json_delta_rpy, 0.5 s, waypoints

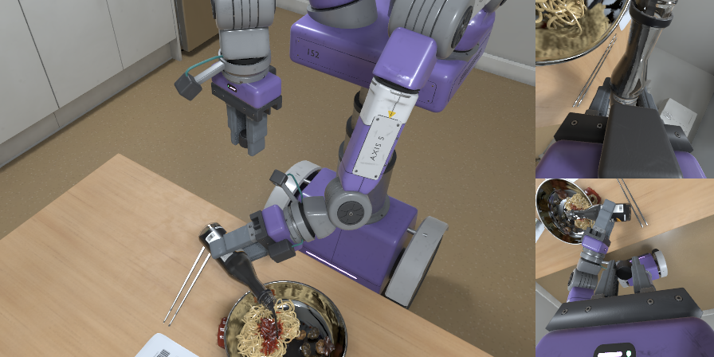R 561 1 294, 0 0 -100, -17 -99 0, 27. L 648 12 106, 63 -65 -42, 43 -17 89, 46. Camera 1009 346 772, -58 -40 -71, -57 82 0

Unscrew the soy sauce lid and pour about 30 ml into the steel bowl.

{"right": {"position": {"x": -0.1, "y": 0.0, "z": 0.1}, "grip": 0.00}, "left": {"position": {"x": 0.1, "y": -1.1, "z": 1.2}, "rotation": {"roll": -0.3, "pitch": 0.4, "yaw": 0.0}, "grip": 0.39}}
